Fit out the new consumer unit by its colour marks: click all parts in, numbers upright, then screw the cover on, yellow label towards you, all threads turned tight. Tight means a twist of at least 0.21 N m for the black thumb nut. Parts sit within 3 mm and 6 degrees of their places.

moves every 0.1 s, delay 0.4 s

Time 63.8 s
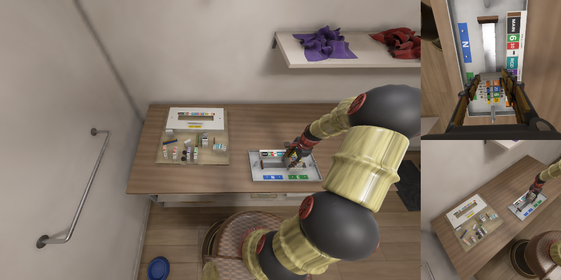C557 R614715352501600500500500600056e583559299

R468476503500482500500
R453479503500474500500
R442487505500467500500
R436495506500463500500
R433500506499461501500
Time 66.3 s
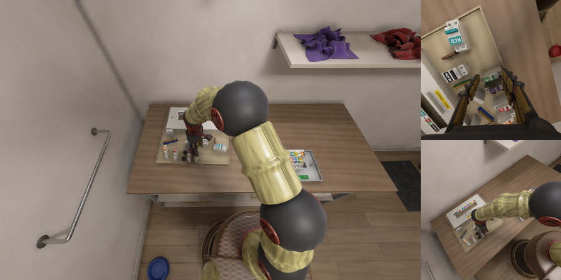C557 R479707366501600500468500405056e516559303

R497498499
hold
hold
hold
hold
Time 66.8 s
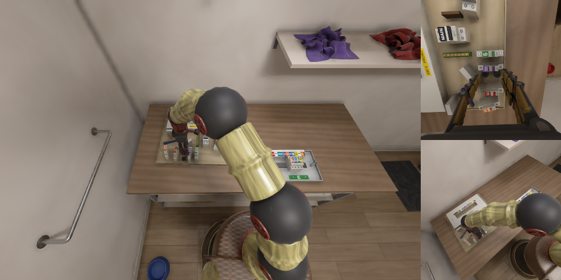C557 R465707368501600500498500400056e507564304

R502498499
R503498499
hold
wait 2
R501503499
R501508499
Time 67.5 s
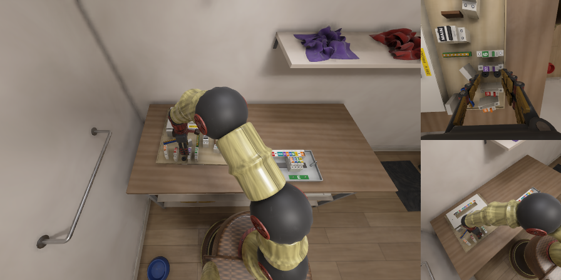C557 R465708368500600500498500400056e507564304

R501514499
R501516499
R501515498
R501511498
R501505498
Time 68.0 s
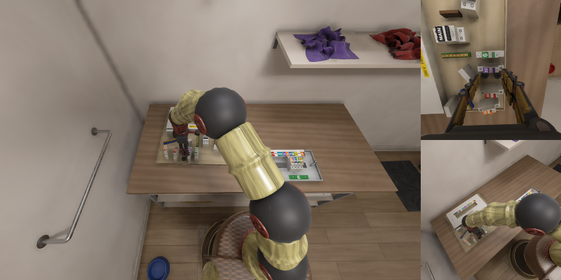C557 R465711368500600500498500400056e506566306

hold
hold
hold
hold
R501499499500500500477
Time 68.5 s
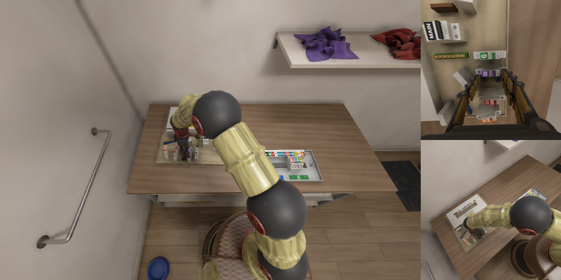C557 R465717368500600500498500400056e505569307

hold
R501498499
hold
hold
Re497500505
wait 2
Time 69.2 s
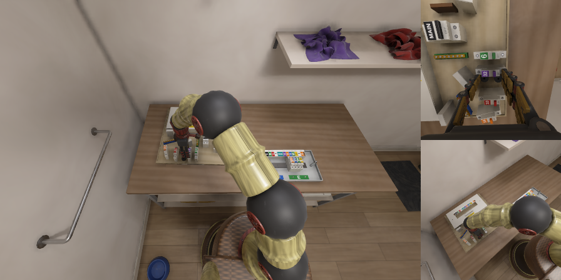C557 R465717368500600500498500400053e505569307

hold
hold
hold
hold
R501489499
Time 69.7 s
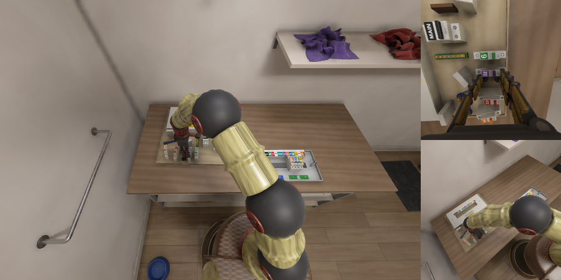C557 R465717368500600500498500400044e505569308

R501477499
R502461499
R505452497
R514451497
R526460496500500500500
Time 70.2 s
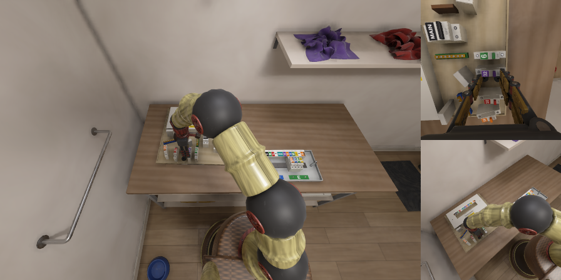C557 R465714368500600500498500400043e505568307

R543477494
R557489493
R565497492
R567498492500499499500
R568499491
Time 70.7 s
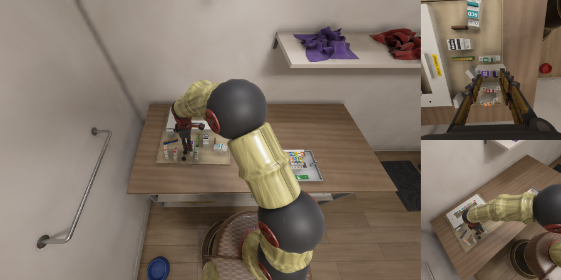C557 R472694367500600500498500400043e513556299

R569498490
R569498491
R569498491
R569499492500499499500
R569499492
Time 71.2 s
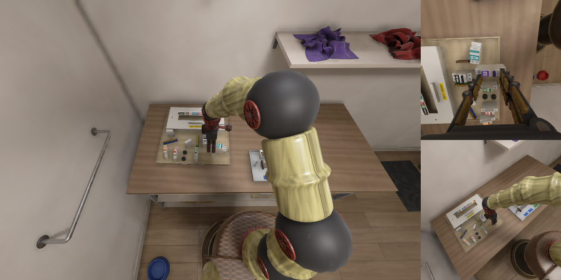C557 R509693363499600500499500400043e532547293

R569499491
R569498491
R569498491
R569498491
R569499492500499498500
